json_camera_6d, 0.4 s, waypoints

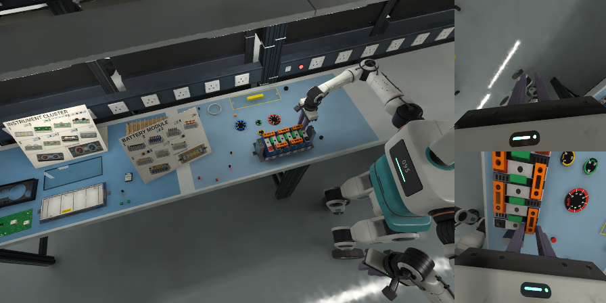R 429 -150 1376, 2 48 87, -27 -84 47, 31. L 485 410 832, 3 48 88, -88 -41 25, 22. Base. Camera 2004, -3 -48 -87
{"right": {"position": [0.429, -0.150, 1.376], "rotation": [-0.962, 0.248, -0.114, -0.272, -0.839, 0.472], "gripper": 0.031}, "left": {"position": [0.485, 0.410, 0.832], "rotation": [-0.479, 0.776, -0.410, -0.877, -0.408, 0.253], "gripper": 0.022}, "base": [0.000, 0.000, 0.000]}

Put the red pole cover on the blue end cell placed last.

{"right": {"position": [0.428, -0.150, 1.376], "rotation": [-0.962, 0.248, -0.114, -0.272, -0.839, 0.472], "gripper": 0.036}, "left": {"position": [0.484, 0.409, 0.832], "rotation": [-0.479, 0.776, -0.410, -0.877, -0.407, 0.253], "gripper": 0.022}, "base": [0.000, 0.000, 0.000]}
